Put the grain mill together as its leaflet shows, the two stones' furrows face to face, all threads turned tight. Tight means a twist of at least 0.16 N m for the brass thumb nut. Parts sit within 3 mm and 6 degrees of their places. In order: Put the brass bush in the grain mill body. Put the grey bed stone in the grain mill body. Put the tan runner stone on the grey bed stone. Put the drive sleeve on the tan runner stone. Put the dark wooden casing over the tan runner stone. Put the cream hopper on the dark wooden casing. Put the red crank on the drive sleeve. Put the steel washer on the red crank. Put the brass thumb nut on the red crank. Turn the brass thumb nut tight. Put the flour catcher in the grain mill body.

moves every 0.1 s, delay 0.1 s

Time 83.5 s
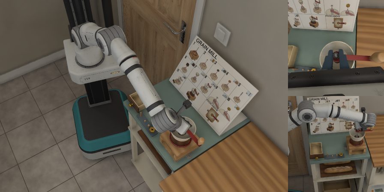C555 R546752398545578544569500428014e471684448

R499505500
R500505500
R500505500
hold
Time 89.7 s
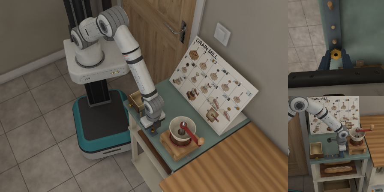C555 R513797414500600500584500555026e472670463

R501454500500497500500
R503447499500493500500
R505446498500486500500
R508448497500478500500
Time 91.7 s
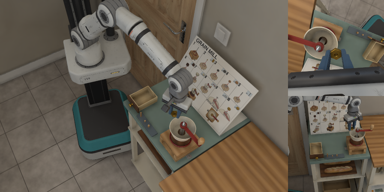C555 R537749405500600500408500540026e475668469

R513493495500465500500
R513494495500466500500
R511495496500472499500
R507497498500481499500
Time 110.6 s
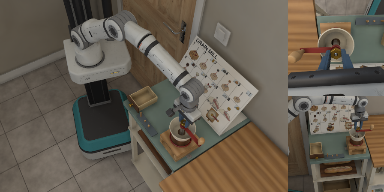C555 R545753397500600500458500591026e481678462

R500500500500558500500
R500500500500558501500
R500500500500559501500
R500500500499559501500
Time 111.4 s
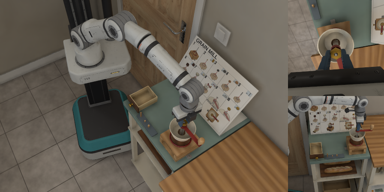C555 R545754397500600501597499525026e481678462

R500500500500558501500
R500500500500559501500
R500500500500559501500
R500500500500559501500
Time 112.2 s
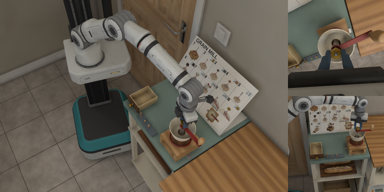C555 R545754397501600500508500400026e481678462

R500500500500555501500
R500500500500535501500
hold
hold
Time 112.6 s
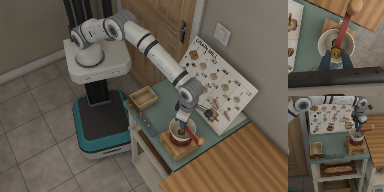C555 R545754397501600500447500415026e481678463

hold
R500500500500500500513
hold
hold
hold
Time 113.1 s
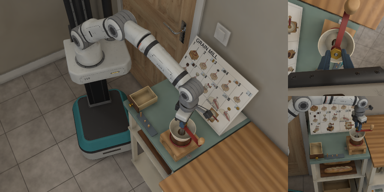C555 R545754397501600500447500415037e481678462

R500500500
hold
R500500500500487500500
R500500500500464500500
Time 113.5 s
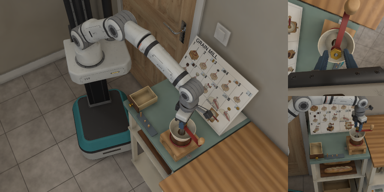C555 R545754397501600500454500411039e481678462

R500500500500448500500
R500500501500442500500
R500500501501441500500
R500499500501441500500
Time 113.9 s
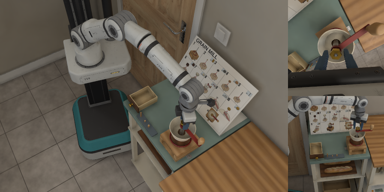C555 R545754397500600500533500406039e481678462

R499500500500442500500
R499499500500442500500
R500499501500441500500
R500500500500441500500
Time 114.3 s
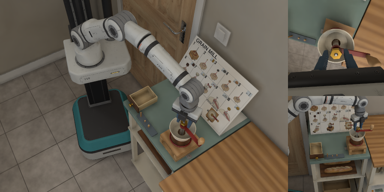C555 R545754397500600500594500465039e481678462

R500500500501441500500
R500499500501442500500
R500500500500442500500
R500500500500441500500
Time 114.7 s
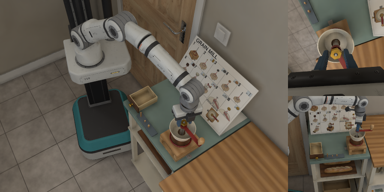C555 R545754397500600500587500549039e481678462

R500499500500441500500
R500500500500442500500
R500500500500442500500
R500500501501441500500
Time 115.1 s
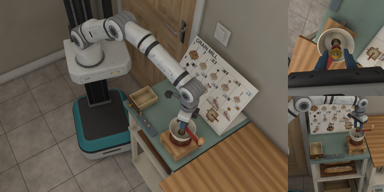C555 R545754397500600500519500598039e482678462

R500499500501441500500
R499500500500442500500
R499500500500442500500
R500499501500441500500
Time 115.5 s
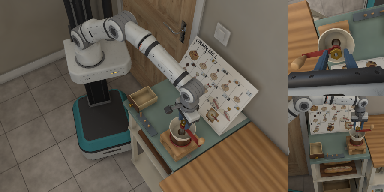C555 R545754397500600500437500578039e481678462

R500500500500441500500
R500500500500441499500
R500500500501455500500
R500499500500478500500
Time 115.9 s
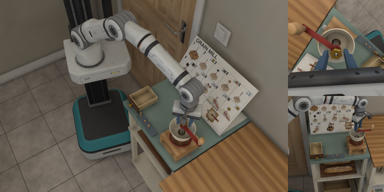C555 R545754397500600500400500509039e481678462

R500500500500494500500
hold
hold
R500500500500500500461
hold
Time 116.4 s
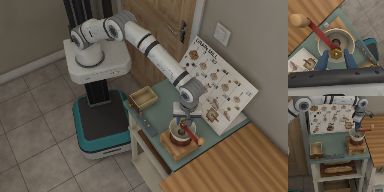C555 R545754397500600500400500503039e481678462

hold
hold
hold
hold
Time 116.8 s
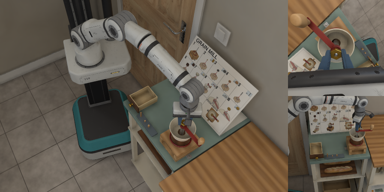C555 R545754397500600500400500503027e481678462

R500500500500514500500
R500500500500537500500
R500500500500552500500
R500500500500557500500
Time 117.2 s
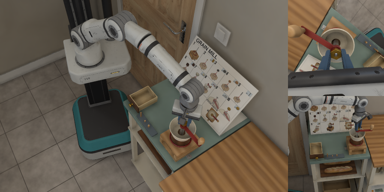C555 R545754397500600500412500547026e481678462

R500500500499559500500
R500500500499559500500
R500500500500559500500
R500500500500559501500
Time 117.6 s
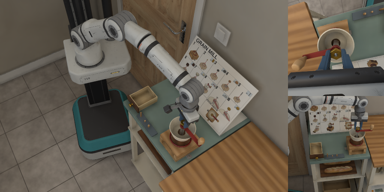C555 R545754397500600500479500598026e481678462

R500500500500558501500
R500500500500558501500
R500500500500559501500
R500500500500559501500
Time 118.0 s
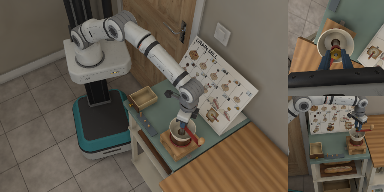C555 R545754397500600500562500579026e481678462

R500500500500559501500
R500500500500558501500
R500500500500558501500
R500500500500559501500
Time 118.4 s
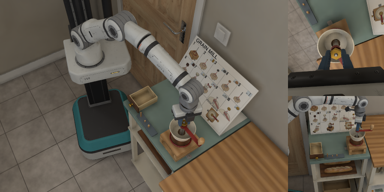C555 R545754397501600500600499504026e481678462

R500500500500559501500
R500500500500559501500
R500500500500559501500
R500500500500558501500
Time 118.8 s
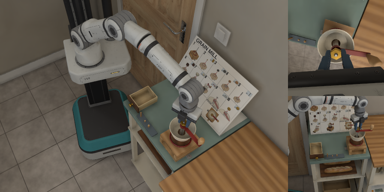C555 R545754397501600500567499426026e481678462

R500500500500558501500
R500500500500559501500
R500500500500559501500
R500500500501559501500
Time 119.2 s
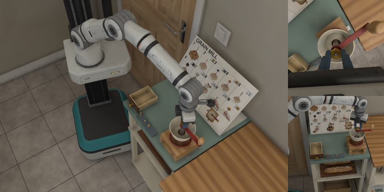C555 R545754397501600499486499401026e481678463

R500500500501546501500
R500500500500522500500
hold
hold
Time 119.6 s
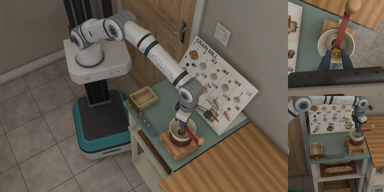C555 R545754397500600500447500415026e481678462

R500500500500500500513
hold
hold
hold
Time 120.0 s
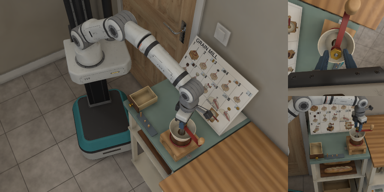C555 R545754397500600500447500415039e481678462

R500500500500496500500
R500500500500477500500
R500499500500456500500
R500499501501446500500
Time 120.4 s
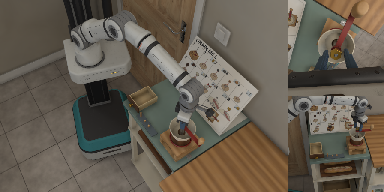C555 R545754397500600500478500402039e481678462

R500500501501444500500
R500500500500444500500
R499499500500444500500
R499499500500444500500
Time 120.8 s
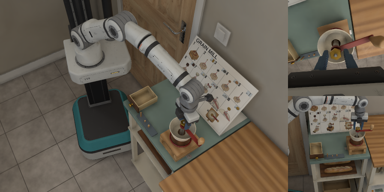C555 R545754397500600500558500418039e481678462

R500500500501444500500
R500500500501443500500
R500500500501443500500
R500499500500444499500
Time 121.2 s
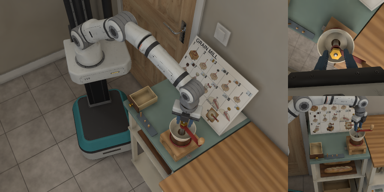C555 R545754397500600500599500489039e482679462

R500500500500444499500
R499500501500444500500
R500500501500444500500
R500499500500444500500
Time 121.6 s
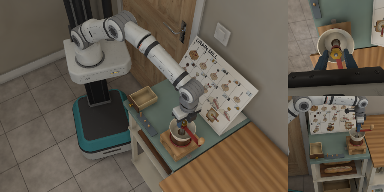C555 R545754397500600500575500566039e481678462

R500499500500444500500
R500500500500444500500
R500500500500444500500
R500500500500444500500
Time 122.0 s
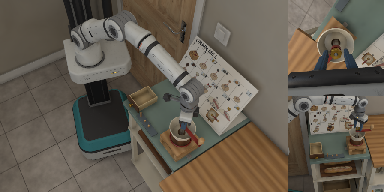C555 R545754397500600500501500600039e481678462

R500500500500447500500
R500500500500467500500
R500500500500488500500
hold
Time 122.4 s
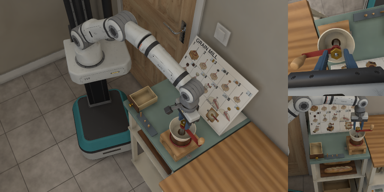C555 R545754397500600500453500588039e481678462

hold
R499499501500500500461
hold
R500500500
hold
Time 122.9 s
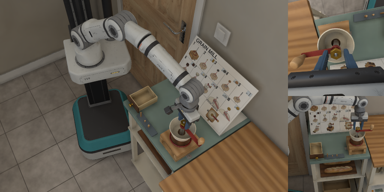C555 R545754397500600500452500588033e481678462

R500500500
hold
R500500500500504500500
R500500500500523500500
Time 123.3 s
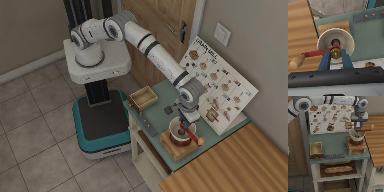C555 R545754397500600500453500588026e481678462

R500500500500542500500
R500500500500552500500
R500500500500554501500
R500500500500554501500
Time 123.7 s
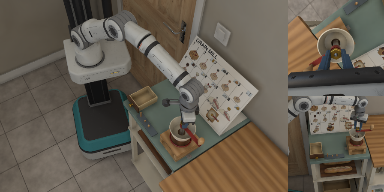C555 R545754397500600500513500599026e481678462

R500500500500554500500
R500500500500554501500
R500500500500553501500
R500500500499553500500
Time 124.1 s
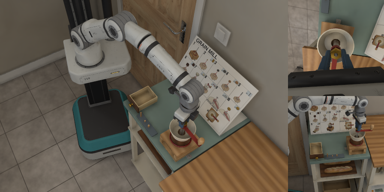C555 R545754397500600501580500560026e481679462

R500500500499554501500
R500500500500554501500
R500500500500554501500
R500500500500554501500
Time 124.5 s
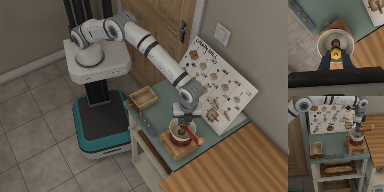C555 R545754397501600501599500484026e481678462

R500500500500554501500
R500500500500554501500
R500500500500551501500
R500500500500539501500
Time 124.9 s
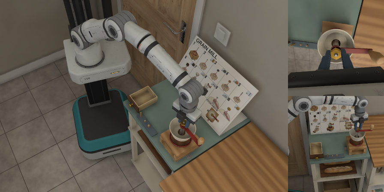C555 R545754397501600500558500418026e481678462

R500500500500526501500
R500500500500519501500
R500500500500517501500
R500500500500517501500
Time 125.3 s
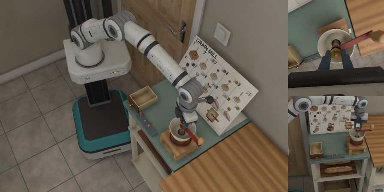C555 R545754397501600500522500403026e481678462

R500500500500518501500
R500500500500518501500
R500500500500517501500
R500500500500511500500
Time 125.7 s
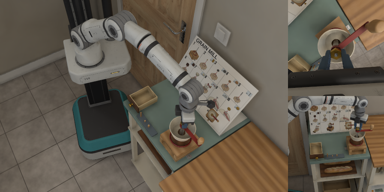C555 R545754397501600500498500400026e481678462

R500500500500505500500
hold
hold
R500500500500502500540
R500500500500502500540
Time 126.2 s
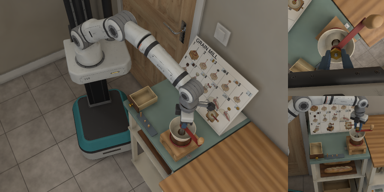C555 R545754397500600500492500400026e481678462

R500500500500501500540
R500500500500501500540
R500499500500500500540
R500499500500500500540
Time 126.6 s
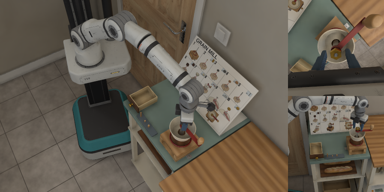C555 R545754397500600500490500400057e481678462

R500500500500500500540
R500500500500500500540
hold
hold
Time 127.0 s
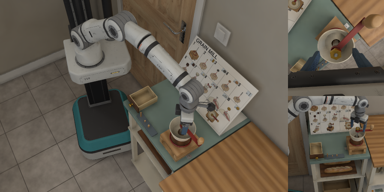C555 R545754397500600500491500400093e481678462

hold
hold
hold
hold
R500496501
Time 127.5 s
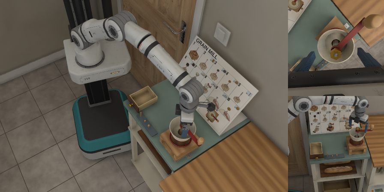C555 R545754397500600500491500400110e481678462

R500490501
R496483504500499499500
R489477509500497498500
R480485518500494495500
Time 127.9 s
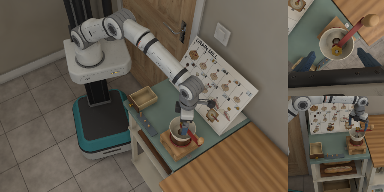C555 R543748399502600500493500400110e478674465

R471506527500490492500
R466522533500488491500
R464527534500488491500
R464527534501488491500
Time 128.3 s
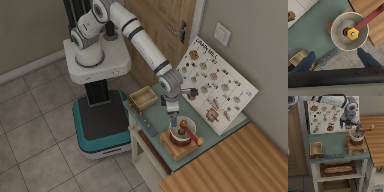C555 R530755412514599501509499400110e465659475

R464527534502488491500
R464527534503488491500
R464527534503488491500
R464527534503488491500
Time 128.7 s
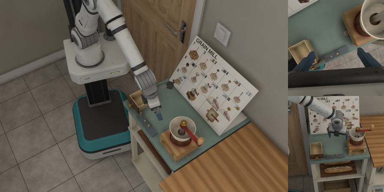C555 R514767426527596507526500404110e455653480

R464527534503488492500
R464527534503488492500
R464527534504487492500
R466526533504488492500
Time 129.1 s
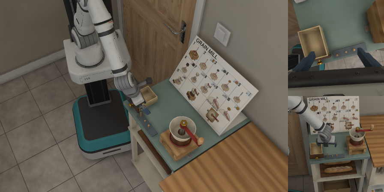C555 R498779441537591517543500410110e449651479

R470524530504489493500
R476518523504491495500
R484512516503494497500
R491507509501497498500
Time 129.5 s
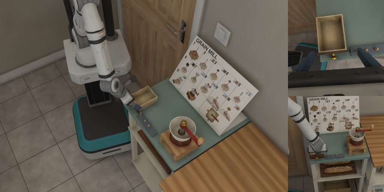C555 R488787451541587527554500416110e446653473

hold
hold
hold
R500504500
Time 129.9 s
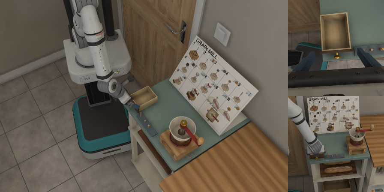C555 R487787452542587527555500417110e446654473

R500508500
R500513500
R500516500
R500517500
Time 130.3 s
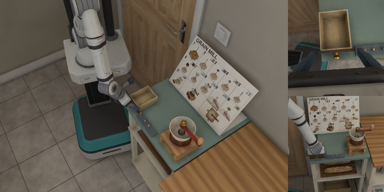C555 R487793452542587527555500417110e448657468

R500516499
R500513500
R500509501
R500505501
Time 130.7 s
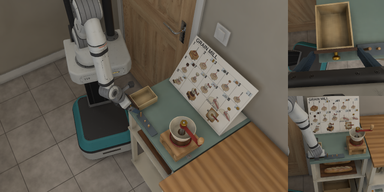C555 R487798451542587527555500417110e450660463

hold
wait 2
R500499500500500500460
R500499500500500500460
R500500500500500500460
